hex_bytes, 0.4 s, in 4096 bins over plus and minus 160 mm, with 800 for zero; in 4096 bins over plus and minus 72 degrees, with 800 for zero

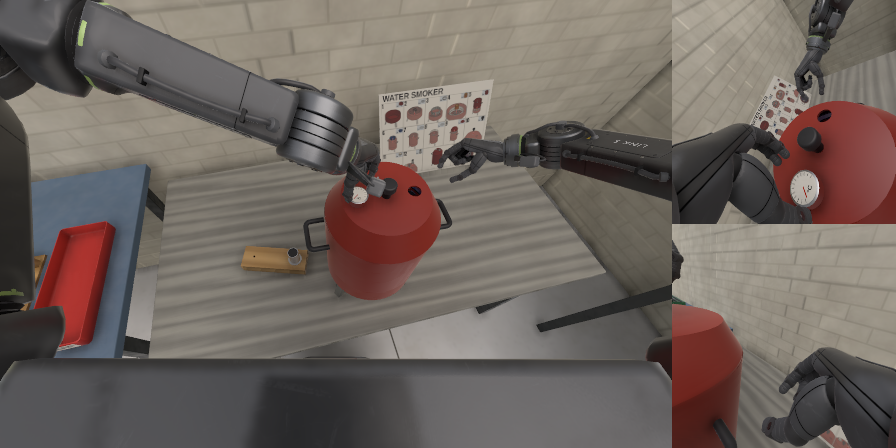R 259 473 424, -55 82 -17, -56 -21 80, 18, tips 13 18 105, 13 61 105, 5 37 62, -8 34 55, -18 33 50. L 40 372 304, 0 100 0, -54 1 -84, 54, tips 12 -6 104, 20 -72 105, 5 -72 105, -8 -34 56, -18 -33 50. Base. Head 0 59. Camera 816, 0 86 51, 100 0 0

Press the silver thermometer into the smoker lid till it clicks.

800800800800800800C5E8008008008008008008008008008008008008008008007FE8077FC8008008007937FF7957FF7FA85380280185E800800800800800800800800800800800800
